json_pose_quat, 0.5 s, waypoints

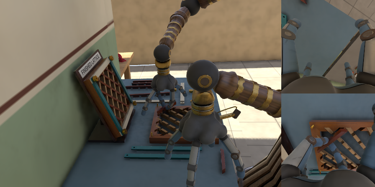R 624 -10 63, 0 0 -100, -70 72 0, 6, tips 0 -12 178, 140 0 161, 1 14 178, -140 0 160. L 479 562 170, 0 0 -100, -94 34 0, 195, tips 0 110 179, 110 0 179, 0 -110 179, -110 0 179. Base. Camera 527 1216 713, 16 -89 -42, -99 -14 -9
{"right": {"position": [0.624, -0.010, 0.063], "rotation": [0.002, 0.375, -0.927, 0.000], "gripper": 0.006, "thumb": [0.000, -0.012, 0.178], "index": [0.140, 0.000, 0.161], "middle": [0.001, 0.014, 0.178], "ring": [-0.140, 0.000, 0.160]}, "left": {"position": [0.479, 0.562, 0.170], "rotation": [0.000, 0.575, -0.818, -0.001], "gripper": 0.195, "thumb": [0.000, 0.110, 0.179], "index": [0.110, 0.000, 0.179], "middle": [0.000, -0.110, 0.179], "ring": [-0.110, 0.000, 0.179]}, "base": [0.000, 0.000, 0.000]}

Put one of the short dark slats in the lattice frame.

{"right": {"position": [0.623, -0.009, 0.058], "rotation": [-0.009, 0.368, -0.930, -0.003], "gripper": 0.000, "thumb": [0.000, 0.001, 0.170], "index": [0.141, 0.000, 0.160], "middle": [0.000, -0.005, 0.166]}, "left": {"position": [0.479, 0.562, 0.169]}}
